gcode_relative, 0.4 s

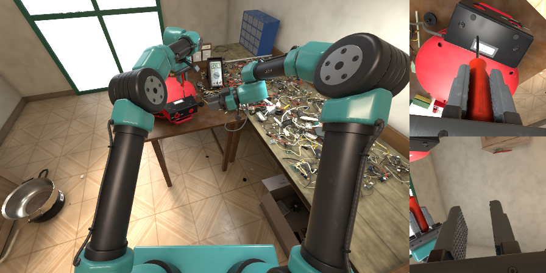R 642 -36 280, 8 92 -38, -100 9 0, 29. L 825 106 297, 13 -2 -99, -65 75 -10, 21. Camera 48 -1 739, 66 -1 -75, -1 -100 0

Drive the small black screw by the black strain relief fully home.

T2 G91 G1 X17.1 Y-28.2 Z-1.4 A-5.4 B3.3 C45.7 S0.2
